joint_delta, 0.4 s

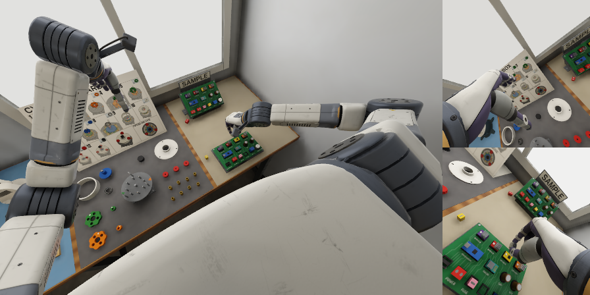R joints 15 70 -46 116 33 -43 44, 457 -318 75, 0 0 -100, 98 19 0, 2, tips 15 34 124, 16 58 125, 7 45 63, -10 42 56, -22 41 51. L joints 58 4 -39 95 17 -108 42, 609 17 336, 0 0 -100, -100 0 0, 96, tips 15 12 123, 21 -106 124, 4 -106 125, -13 -107 122, -28 -104 102. Torso joints 793. Base. Camera 107 -36 688, 44 -27 -86, -53 -85 0

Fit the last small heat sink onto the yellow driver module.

R432495529503392467650498t501511496i502489496m500500500r500500500l501499500 B500500500
